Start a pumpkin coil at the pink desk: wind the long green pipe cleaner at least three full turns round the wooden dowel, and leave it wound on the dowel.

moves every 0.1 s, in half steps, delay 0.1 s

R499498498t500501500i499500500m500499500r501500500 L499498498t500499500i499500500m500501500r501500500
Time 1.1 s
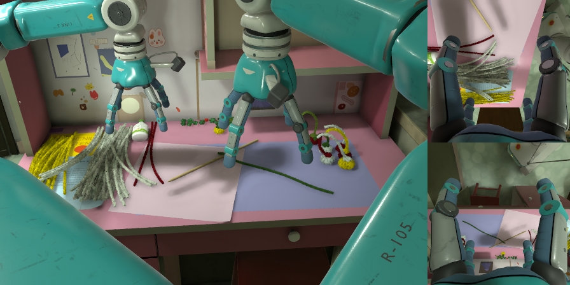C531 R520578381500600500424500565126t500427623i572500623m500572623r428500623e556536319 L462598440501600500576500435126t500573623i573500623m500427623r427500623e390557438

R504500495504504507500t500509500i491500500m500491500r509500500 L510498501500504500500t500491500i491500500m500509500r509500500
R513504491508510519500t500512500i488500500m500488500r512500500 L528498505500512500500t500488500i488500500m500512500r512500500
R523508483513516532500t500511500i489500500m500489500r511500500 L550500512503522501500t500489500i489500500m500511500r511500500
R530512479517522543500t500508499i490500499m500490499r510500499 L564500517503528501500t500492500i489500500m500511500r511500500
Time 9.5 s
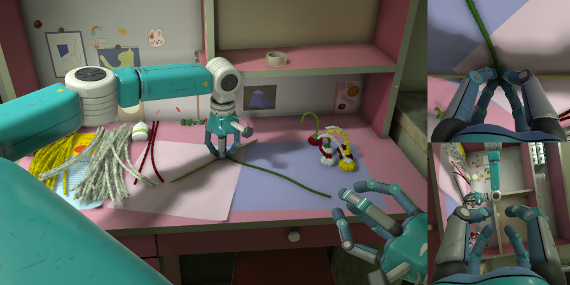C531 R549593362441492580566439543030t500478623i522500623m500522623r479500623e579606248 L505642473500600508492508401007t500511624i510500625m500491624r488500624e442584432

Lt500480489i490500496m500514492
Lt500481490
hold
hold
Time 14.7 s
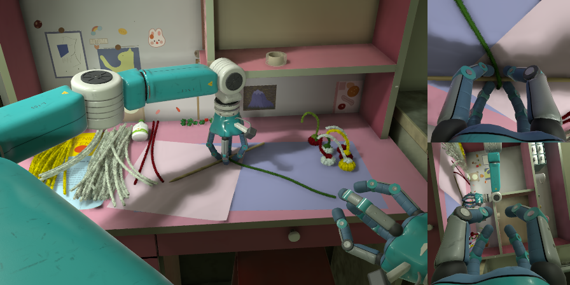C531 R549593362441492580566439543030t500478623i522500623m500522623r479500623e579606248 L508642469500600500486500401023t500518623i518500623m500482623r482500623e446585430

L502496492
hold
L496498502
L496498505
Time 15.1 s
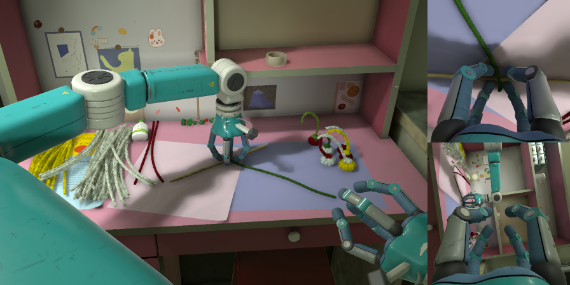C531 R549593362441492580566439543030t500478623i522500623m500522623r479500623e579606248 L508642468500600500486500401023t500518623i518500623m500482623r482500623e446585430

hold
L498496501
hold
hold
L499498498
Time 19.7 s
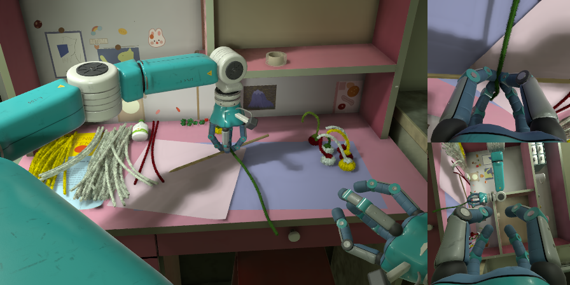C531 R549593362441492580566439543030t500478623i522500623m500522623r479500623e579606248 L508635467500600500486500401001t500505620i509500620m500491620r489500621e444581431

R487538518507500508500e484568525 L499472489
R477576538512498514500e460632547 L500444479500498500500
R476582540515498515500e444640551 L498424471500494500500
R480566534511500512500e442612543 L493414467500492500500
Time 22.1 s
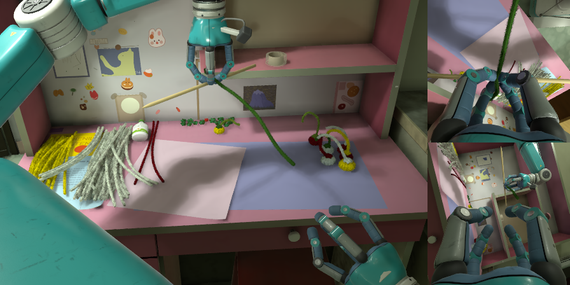C531 R544611371442478578573443538030t500478623i522500623m500522623r478500623e566635259 L499581445500600500502500400001t500505620i509500620m500491620r489500621e431549431

hold
R500494500
R494480506499502498500
R484466513498504496500e510490510
R473452522496506497500e521476518
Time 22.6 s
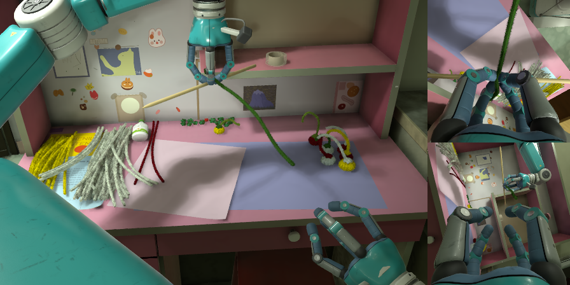C531 R543608372442479579572442537030t500478623i522500623m500522623r478500623e567634259 L499581445500600500502500400001t500505620i509500620m500491620r489500621e431549431

R468442529494508497500e537454526
R467444539493508495500e547438536
R465452544495506496500e546432546
R468468542496504497500e530446547
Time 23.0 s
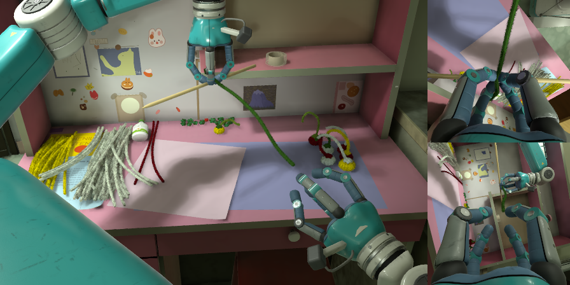C531 R536598380446484583573441536030t500478623i522500623m500522623r478500623e574625265 L499581445500600500502500400001t500505620i509500620m500491620r489500621e431549431

R474480537e517468543 L499496498
R481486531e508482536
R486490524e506486528
R491492512e503492514
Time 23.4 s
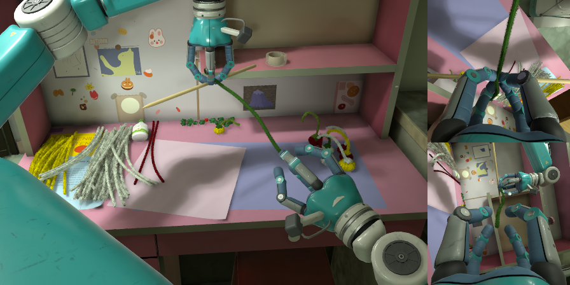C531 R532594388447485584573441535030t500478623i522500623m500522623r478500623e579617275 L499581445500600500502500400001t500505620i509500620m500491620r489500621e431549431

Re500498504
hold
hold
hold
Rt500504500i496500500m500496500r504500500
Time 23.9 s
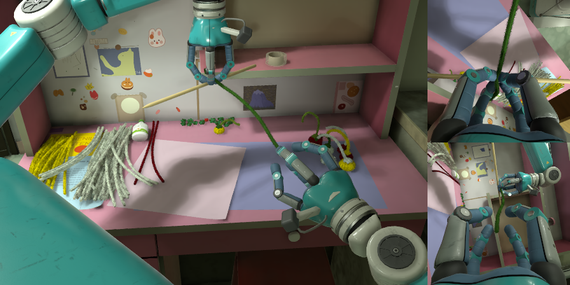C531 R531593389447485584573441536030t500478623i522500623m500522623r478500623e579615277 L499581445500600500502500400001t500505620i509500620m500491620r489500621e431549431

Ri495500500m500495500r505500500
Rt500504500i495500500m500495500r505500500
Rt500504500i495500500m500495500r505500500
Rt500504500i495500500m500495500r505500500
Rt500504500i495500500m500495500r505500500
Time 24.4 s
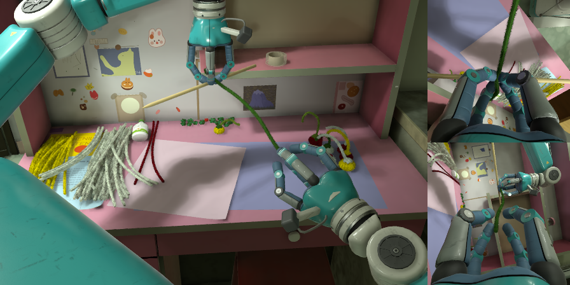C531 R531593389447485584573441536020t500483623i517500623m500517623r483500623e579615277 L499581445500600500502500400001t500505620i509500620m500491620r489500621e431549431

Rt500504500i494500500m500494500r506500500
Rt500504501i494500500m500494500r506500500
Rt500504501i494500500m500494500r506500500
Rt500505500i494500500m500494500r506500500
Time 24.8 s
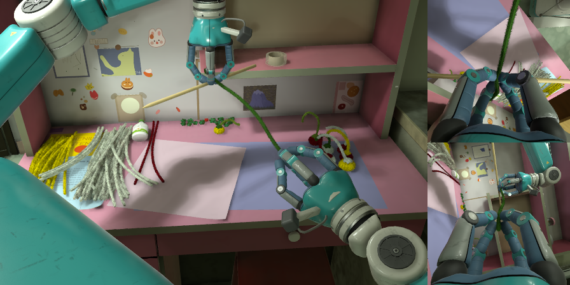C531 R531594389447485584573441536010t500488623i511500624m500511624r489500624e579615277 L499581445500600500502500400001t500505620i509500620m500491620r489500621e431549431

Rt500506499i494500499m500493499r507500499
Rt500506499i492500501m500491501r509500501
Rt500506499i491500500m500490500r510500500
Rt500507499i490500499m500495497r505500497
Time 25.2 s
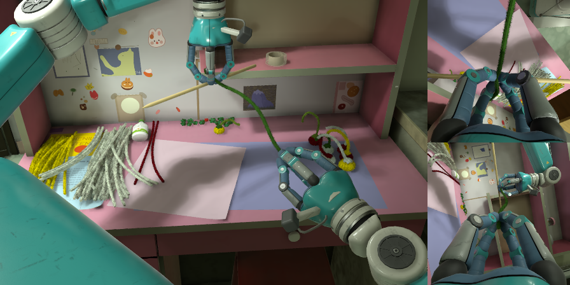C531 R531593389447485584573441536004t500492624i508500627m500509628r491500628e579615277 L499581445500600500502500400001t500505620i509500620m500491620r489500621e431549431

Rt500508499
Rt500507496i487500494m500487494r513500494
Rt500511492i477500488m500473488r525500489
Rt500516488i468500480m500462480r533500482
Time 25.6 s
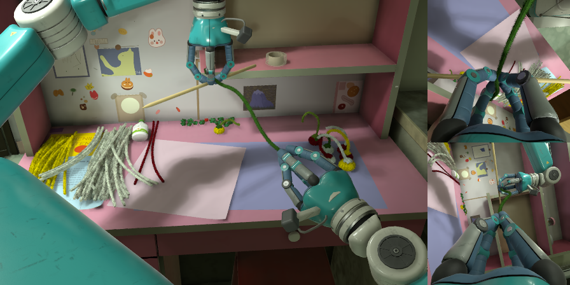C531 R531593389447485584573441536003t500496625i507500628m500512628r492500627e579615277 L499581445500600500502500400001t500505620i509500620m500491620r489500621e431549431

Rt500517488i466500479m500460477r535500479
Rr535500478
hold
Ri467500479
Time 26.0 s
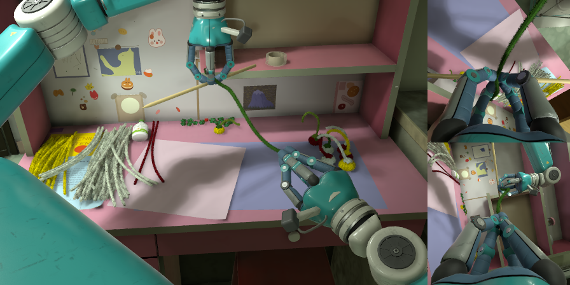C531 R531593389447485584573441536000t500496623i505500627m500510629r494500628e579615277 L499581445500600500502500400001t500505620i509500620m500491620r489500621e431549431

hold
R498510501 L500486496500502500500
R498528508 L500470491
R499546519500498500500 L500456484500504500500e506468481
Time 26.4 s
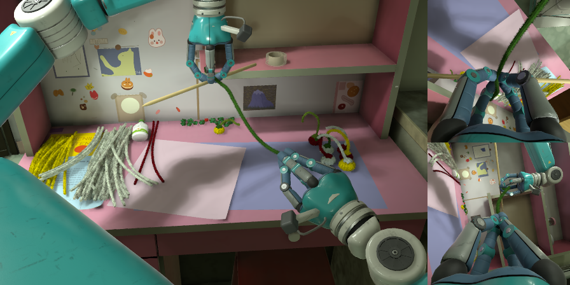C531 R531596389447485584573441536000t500496623i505500627m500510629r494500628e579616277 L499579444500600500501500400001t500505620i509500620m500491620r489500621e431549430

R501556531500496500500 L499448473500508500500e505458477
R502558549501494497500 L499444457500514500500e502456474
R502560570500492496500 L500446441500522500500e497458474
R502548588498490496500 L498456426500528500500e491458475
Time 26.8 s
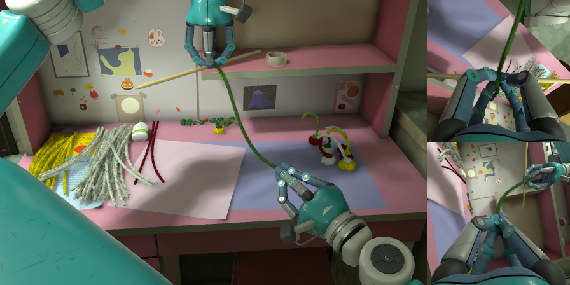C531 R531608398444486581571441538000t500496623i505500627m500510629r494500628e572628283 L500569437500600500493500400001t500505620i509500620m500491620r489500621e432541426

R504528596498488496500 L495470416500532500500e488466482
R507508587497488495500 L491486421500536500500
R507494571497486495500 L489500431500538500500
R506484553497486495500 L489508442500536500500
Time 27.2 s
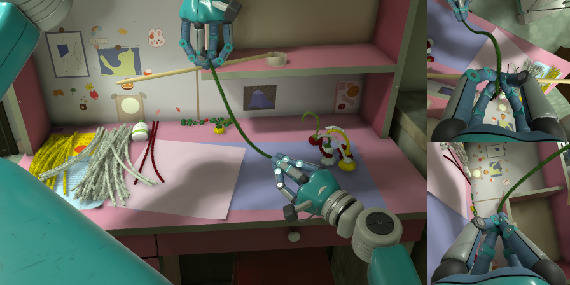C531 R532614419434489575564439547000t500496623i505500627m500510629r494500628e563629308 L498564419500600500465500406001t500505620i509500620m500491620r489500621e429534422

R501482538497488495500 L489510451497536499500
R499480528498488496500 L490512457497538499500
R498480522498486496500 L489512463500538500500
R501474518497486495500 L486516466500536500500
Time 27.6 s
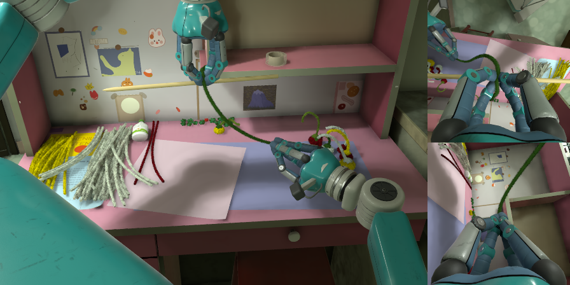C531 R532611425428491569558438553000t500496623i505500627m500510629r494500628e561623316 L497567410500600500443500418001t500505620i509500620m500491620r489500621e428535423

R503468514497486495500 L481520469500536500500
R507462508497486495500 L476526472500536500500
R513456502498486496500 L473532476498538501500e479512516
R516448496498486496500 L469538481498538501500
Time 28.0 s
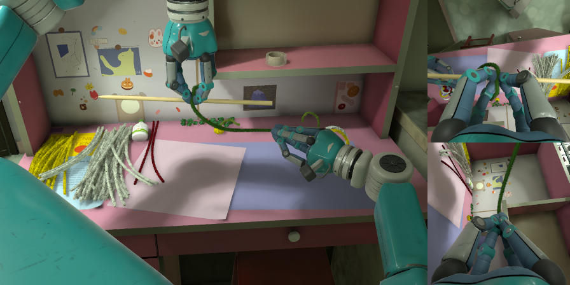C531 R533604428420495560549437560000t500496623i505500627m500510629r494500628e560613325 L492573404500600500423500437001t500505620i509500620m500491620r489500621e426537426

R514440488497486495500e510444515 L467544486500538500500
R512426475497486495500e520446503 L468556495499536498500
R507412462498486496500 L471568505498536501500
R492406452498490496500e529476477 L482574512498528501500
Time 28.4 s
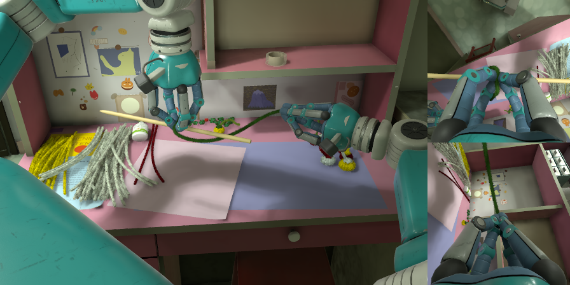C531 R536590424414499551541437566000t500496623i505500627m500510629r494500628e562602328 L486584402500600500408500461001t500505620i509500620m500491620r489500621e421542430

R479408445501494497500e532490467 L495572521500516500500
R467418436 L511562533
R458430427500498500500 L523552547500502500500
R452454417 L532534558
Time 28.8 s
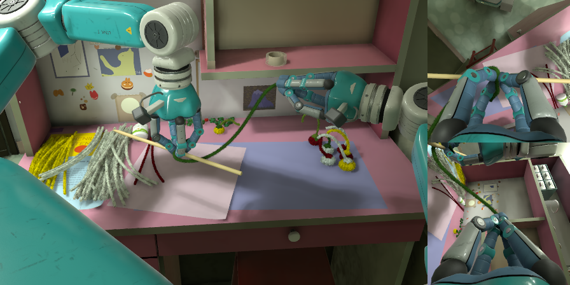C531 R531572412412500548537437568000t500496623i505500627m500510629r494500628e569598321 L486600408500600499404500471001t500505620i509500620m500491620r489500621e419550435

R448476410 L537516568
R446504409e530528429 L541494571e523506496
R441528414e523532430 L544474567
R440550428 L545452557
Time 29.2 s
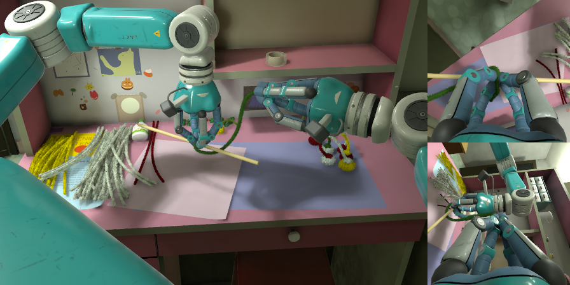C531 R520569393412500548537437568000t500496623i505500627m500510629r494500628e576602307 L495602423500600499404499472001t500505620i509500620m500491620r489500621e423555436

R442568445 L543440545
R450584466 L535426526
R461594487 L525416509
R474596512e474558494 L515414490
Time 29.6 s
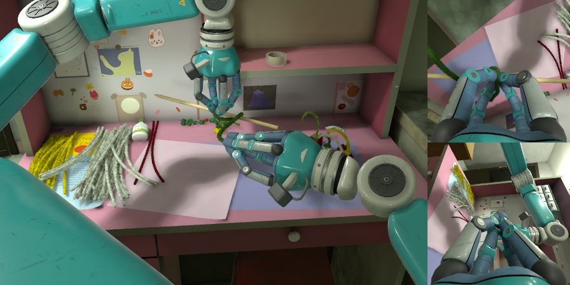C531 R509586383412500548537437568000t500496623i505500627m500510629r494500628e577613296 L503588432500600499404499472001t500505620i509500620m500491620r489500621e431552432

R489594534e469552510 L505418472
R507582555e465542528 L489426456
R527566570e466528542 L476440443502500499500
R540544581e470506557 L464458433
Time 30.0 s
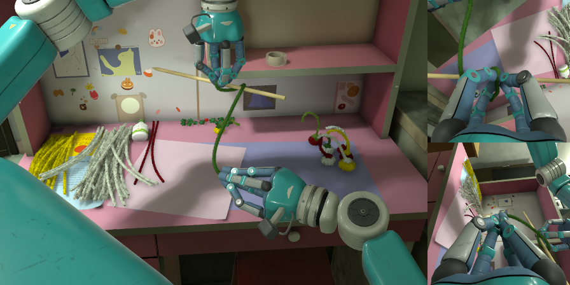C531 R508606392412500548537437568000t500496623i505500627m500510629r494500628e570625298 L503572425500600500404500472001t500505620i509500620m500491620r489500621e435544426

R548520588 L457478425
R549490590 L457502425e467486507
R546464589 L460522426e468494508
R539438576 L465544435e475506513
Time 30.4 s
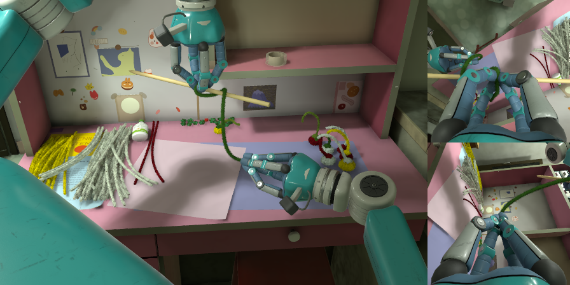C531 R518608411412500547536437568000t500496623i505500627m500510629r494500628e564622313 L495570409500600500404500472001t500505620i509500620m500491620r489500621e428539426

R533418560 L471562447e484516516
R521404539 L480574468
R508396514 L491582484
R493396488 L504578507
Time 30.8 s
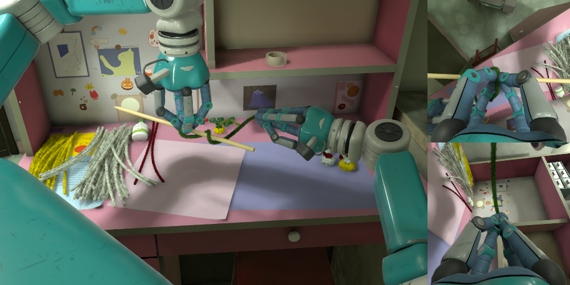C531 R525591422412500547536437568000t500496623i505500627m500510629r494500628e561607327 L490585400500600500404500472001t500505620i509500620m500491620r489500621e424542429

R481402465e531466478 L513574525
R469420444 L523562542
R461440428 L531544556
R455466418 L535524563
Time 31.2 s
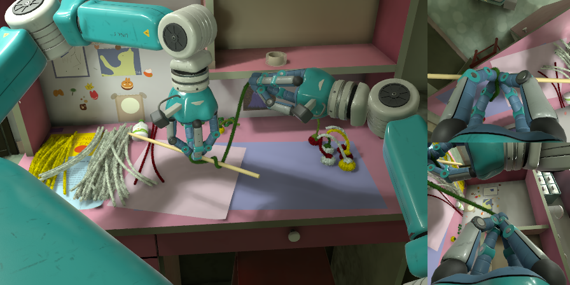C531 R520572414412500548537437568000t500496623i505500627m500510629r494500628e567599324 L494600407500600500404500472001t500505620i509500620m500491620r489500621e426551433

R453490414e536518437 L536502567e517510498
R455520418 L535480565e519498492
R459542425 L533460557
R471538447 L521464539
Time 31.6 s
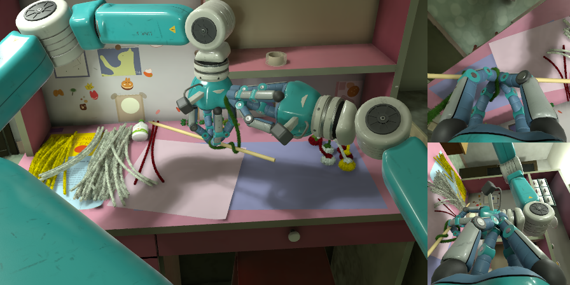C531 R510572397412500548537437568000t500496623i505500627m500510629r494500628e574603311 L501599421500600500404500472001t500505620i509500620m500491620r489500621e429554433

R487516475 L509480516
R494502494
hold
hold
R495520491 L503478505
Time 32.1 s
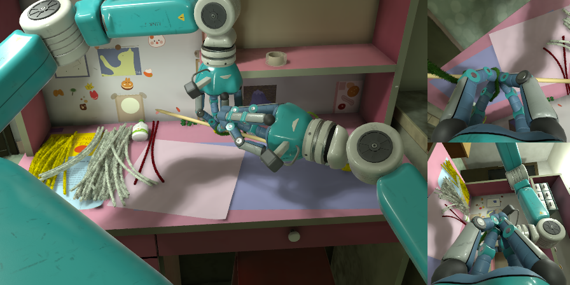C531 R508576392412500548537437568000t500496623i505500627m500510629r494500628e576608305 L504596425500600500404500472001t500505620i509500620m500491620r489500621e432553432

R489556481 L508448514
R494580485 L507430508
R503586501e484554479 L498426496
R514580522 L487430480
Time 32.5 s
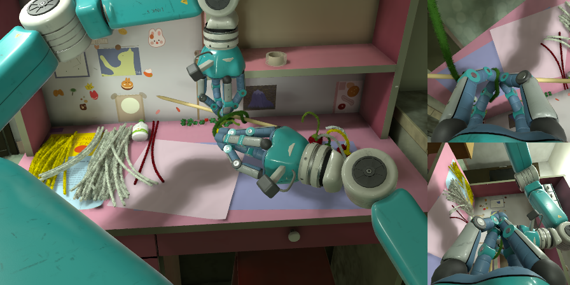C531 R507587389412500548537437568000t500496623i505500627m500510629r494500628e574615301 L505587427500600500404500472001t500505620i509500620m500491620r489500621e434549430

R524568539 L480438463
R532550555 L472452454
R538530566 L468470445e476476497
R540506569 L466488441e473482501
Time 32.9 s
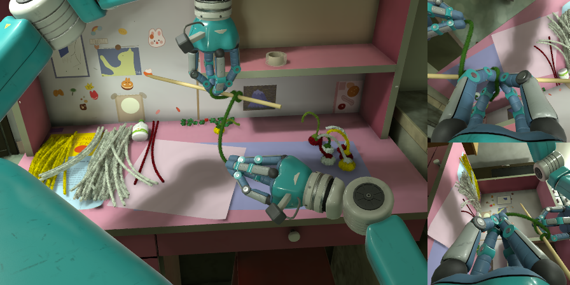C531 R512603397412500547537437568000t500496623i505500627m500510629r494500628e569623304 L501575420500600500404500472001t500505620i509500620m500491620r489500621e432543427

R539484567 L466506441e475490504
R535464560 L471524447
R530446550 L475538454
R523432533 L480550468
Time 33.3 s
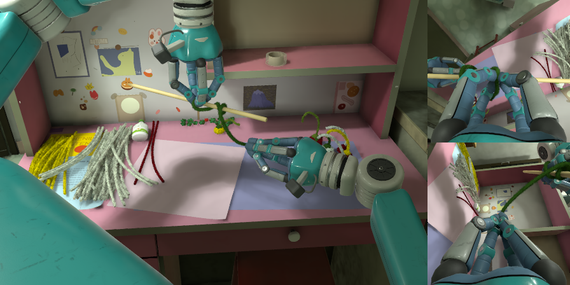C531 R520601412412500547537437568000t500496623i505500627m500510629r494500628e565617317 L494576408500600500404500472001t500505620i509500620m500491620r489500621e426541428

R512424518 L488556482
R502422499e515456506 L498558496
R494426481e522464490 L507556512
R484436466 L513548525
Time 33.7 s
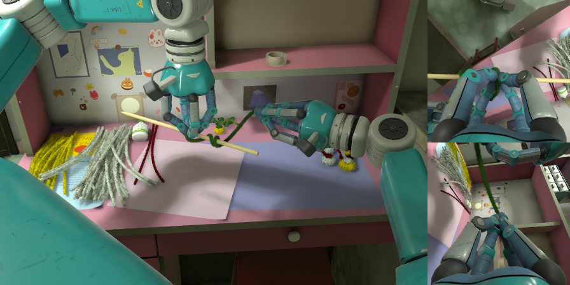C531 R523586416412500547537437568000t500496623i505500627m500510629r494500628e565606322 L492588404500600500404500472001t500505620i509500620m500491620r489500621e425545431

R474448453 L519538535
R471466443 L523524542
R468484438 L525508546
R469502439 L523492547
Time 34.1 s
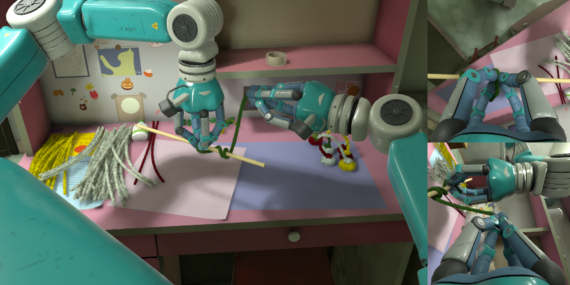C531 R519575407412500548537437568000t500496623i505500627m500510629r494500628e571604316 L496597411500600500404500472001t500505620i509500620m500491620r489500621e427551433

R471520443e518522454 L522478545
R474536453 L519466535
R480548463 L514456526500500500500
R488554479 L509450516
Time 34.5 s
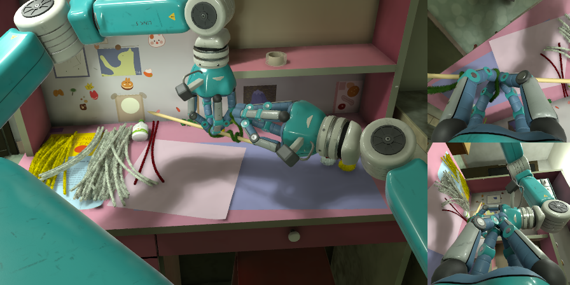C531 R513579395412500548537437568000t500496623i505500627m500510629r494500628e575609306 L501594421500600500404500472001t500505620i509500620m500491620r489500621e430551432

R497558495 L502448504e506474485
R505556509 L494448489
R513550520 L487454480
R520538532501502502500 L483464473
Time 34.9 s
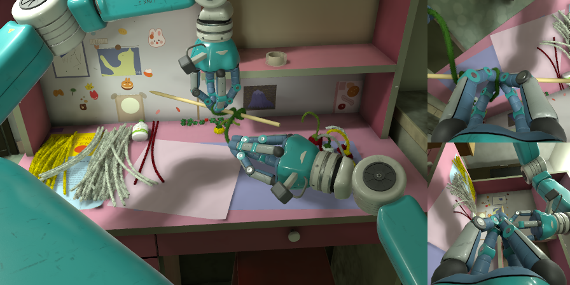C531 R512592394412500548537437568000t500496623i505500627m500510629r494500628e572617303 L502583422500600500404500472001t500505620i509500620m500491620r489500621e431546429

R522526540503502505500 L481472465
R524512544503498505500 L479486461
R527498545503496505500 L476498461
R524482544502492504500e486472549 L478508464
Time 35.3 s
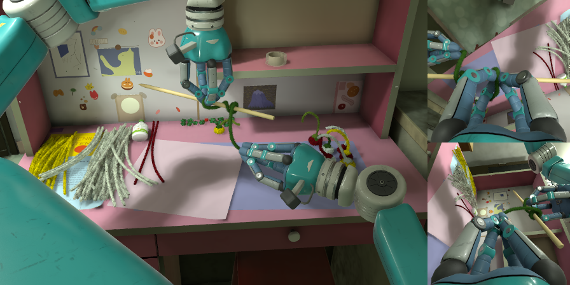C531 R517599402412497548539437567000t500496623i505500627m500510629r494500628e568621308 L498578415500600500404500472001t500505620i509500620m500491620r489500621e429543429

R520470537500490500500 L480518468
R515458528500490496500 L485526476
R510452518498488492500 L490532485
R505448504494490489500 L496536493
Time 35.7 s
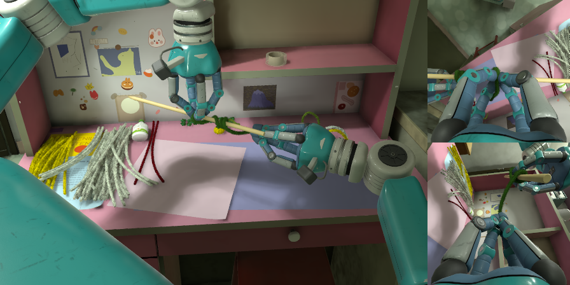C531 R522594410409496541534437569000t500496623i505500627m500510629r494500628e565613319 L494582409500600500404500472001t500505620i509500620m500491620r489500621e426544430

R499450494492494486500 L501534502e498510505
R493454483492500481500 L506530511
R486460474491506480500 L507524517
R482470467492514481500 L510518522
